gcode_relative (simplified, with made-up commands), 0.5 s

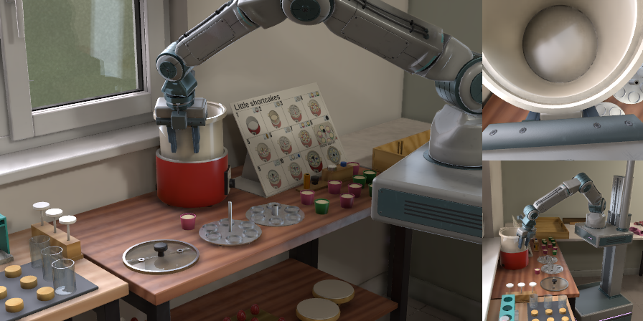R 659 169 843, 14 -28 -95, -89 -46 1, 42. Base. Camera -369 1484 1343, 53 -79 -31, -83 -55 -1

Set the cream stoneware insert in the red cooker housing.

G91 G1 X-9.6 Y1.1 Z-11.2 A2.5 B1.6 C0.2 S35.5
M100 (base) 0.1 0.0 -0.1
